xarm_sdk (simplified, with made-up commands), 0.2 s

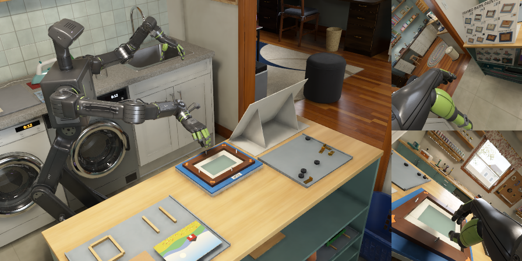R 633 -222 108, 25 -35 -90, 52 -73 43, 22, tips 15 29 124, 24 65 125, 6 65 125, -10 40 66, -22 39 59. L 506 343 330, 0 -1 -100, -100 0 0, 96, tips 15 12 123, 21 -106 124, 4 -106 125, -13 -107 122, -28 -104 102. Base. Camera 558 -1721 1061, 2 86 -50, 100 -6 -6
right.set_servo_cartesian([632.9, -222.1, 108.1, 154.3, 0.1, 35.4])
right.set_gripper_position(191)
right.move_thumb(15.1, 28.8, 124.3)
right.move_index(23.5, 65.1, 125.2)
right.move_middle(6.1, 65.5, 125.2)
right.move_ring(-10.0, 40.2, 65.9)
right.move_little(-21.7, 38.7, 59.3)
left.set_servo_cartesian([506.3, 343.4, 329.9, 180.0, -0.3, -90.0])
left.set_gripper_position(850)
left.move_thumb(15.0, 12.0, 123.1)
left.move_index(21.1, -105.6, 124.2)
left.move_middle(3.9, -106.2, 125.3)
left.move_ring(-12.6, -106.9, 121.5)
left.move_little(-28.2, -104.4, 102.2)
base.move(0.0, 0.0, 0.0)

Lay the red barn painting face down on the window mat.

right.set_servo_cartesian([632.6, -223.0, 108.0, 154.3, 0.1, 35.4])
right.set_gripper_position(194)
right.move_thumb(15.2, 28.4, 124.4)
right.move_index(23.5, 65.2, 125.5)
right.move_middle(6.1, 65.7, 125.2)
right.move_ring(-10.1, 40.3, 66.0)
right.move_little(-21.4, 38.7, 59.3)
left.set_servo_cartesian([506.0, 342.4, 330.2, 180.0, -0.3, -90.0])
base.move(16.4, -26.7, 0.2)
